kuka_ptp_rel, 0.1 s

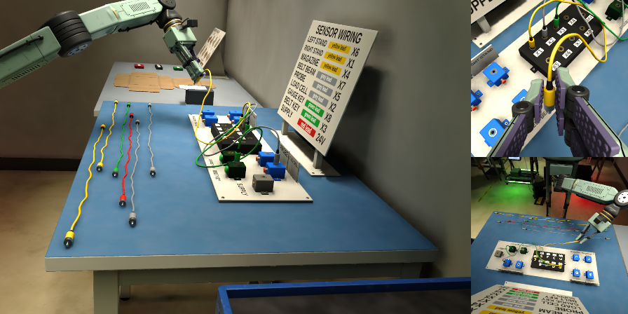R joints 1 123 -104 52 -100 104 89, 889 156 180, 45 -52 -72, -75 -66 1, 12. Torso joints 519. Base. Camera 715 -1257 397, 21 92 -32, 98 -19 9

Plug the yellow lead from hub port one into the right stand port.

PTP_REL {A1 0.81, A2 -2.46, A3 2.92, A4 0.60, A5 -6.30, A6 -3.68, A7 -3.15}
GRIP(0.5)
